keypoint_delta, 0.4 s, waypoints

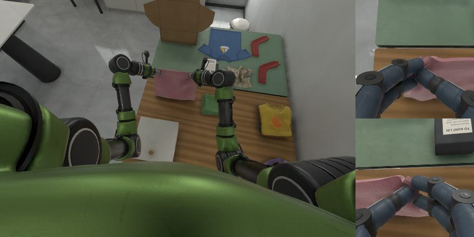R 105 637 493, -4 79 62, 99 11 -8, 0, tips 0 -8 145, 12 5 147, -12 3 146. L -134 639 529, 18 79 59, 96 -2 -27, 0, tips 0 9 143, 12 2 145, -12 -3 146. Base. Camera 871, 0 93 36, 100 0 0

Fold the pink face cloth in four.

R495525478502508489502508489t500530481i500475485m500477486 L498524478495509489495509489t500474484i500521486m500523486 B500500500
